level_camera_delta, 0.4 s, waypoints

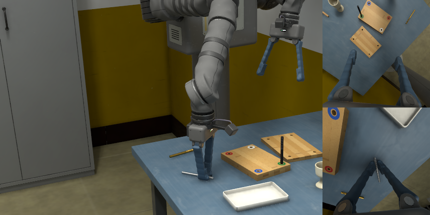R 86 681 1350, 0 100 0, -48 0 -88, 5. L 352 473 1604, -18 96 -21, -78 -1 63, 124. Camera 694, -2 33 94, 100 6 0

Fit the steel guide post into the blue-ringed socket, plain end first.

R520415498492490457495 L500500500
